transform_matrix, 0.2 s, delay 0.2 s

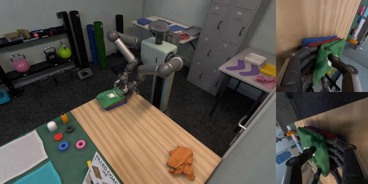R 481 -100 872, 73 2 -69, -68 18 -71, 31, tips 0 -25 145, 23 20 146, 0 24 146, -23 24 147. L 503 14 874, 67 -26 -69, 71 -5 71, 31, tips 0 25 145, 23 -22 146, 0 -23 147, -23 -22 146. Base. Camera 1161 801 1824, -55 -51 -66, -70 71 3
right matrix: -0.115 -0.679 0.725 0.481 -0.983 0.184 0.017 -0.100 -0.145 -0.711 -0.688 0.872; gripper: 0.031; thumb: 0.000 -0.025 0.145; index: 0.023 0.020 0.146; middle: 0.000 0.024 0.146; ring: -0.023 0.024 0.147
left matrix: 0.217 0.707 0.673 0.503 0.965 -0.052 -0.257 0.014 -0.147 0.705 -0.694 0.874; gripper: 0.031; thumb: 0.000 0.025 0.145; index: 0.023 -0.022 0.146; middle: 0.000 -0.023 0.147; ring: -0.023 -0.022 0.146
base: 0.000 0.000 0.000

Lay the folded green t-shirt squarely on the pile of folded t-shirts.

right matrix: -0.115 -0.679 0.725 0.485 -0.982 0.186 0.018 -0.101 -0.147 -0.710 -0.689 0.874; gripper: 0.032; thumb: 0.000 -0.026 0.145; index: 0.023 0.030 0.147; middle: 0.000 0.024 0.147
left matrix: 0.217 0.707 0.673 0.507 0.965 -0.052 -0.257 0.013 -0.147 0.705 -0.694 0.877; gripper: 0.033; thumb: 0.000 0.027 0.145; index: 0.023 -0.025 0.147; middle: 0.000 -0.025 0.147; ring: -0.023 -0.024 0.147
base: 0.000 0.000 -0.001
